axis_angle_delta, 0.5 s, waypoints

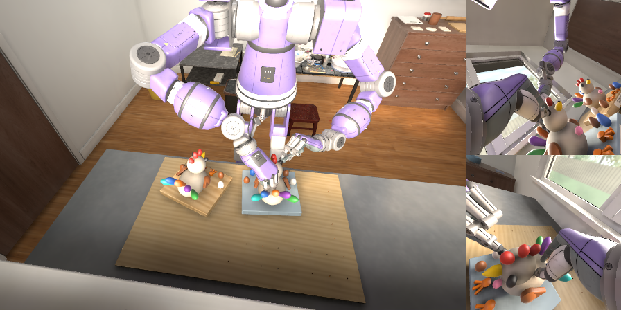R 431 38 118, -7 18 -98, 69 72 8, 8, tips 16 31 125, 15 63 126, 6 44 74, -10 40 66. L 343 83 147, 67 -63 -41, -11 46 -88, 0, tips 14 -42 124, 16 -54 126, 6 -43 69, -10 -41 62. Base. Camera 911 -10 728, -69 -10 -72, -14 99 0

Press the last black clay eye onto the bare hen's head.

right position: 0.2 -0.2 7.8; rotation: 0.80 -0.38 -0.47 0.3; gripper: 2.9; thumb: 0.0 -1.5 -0.1; index: -0.1 1.4 0.0; middle: 0.0 0.0 0.0; ring: 0.0 0.0 0.0
left position: -1.6 3.6 4.5; rotation: 0.10 0.05 0.99 0.1; gripper: 1.3; thumb: 0.1 1.7 0.1; index: -0.1 -1.4 -0.1; middle: 0.0 0.0 0.3; ring: 0.0 0.1 0.3
base: 0.0 0.0 0.0
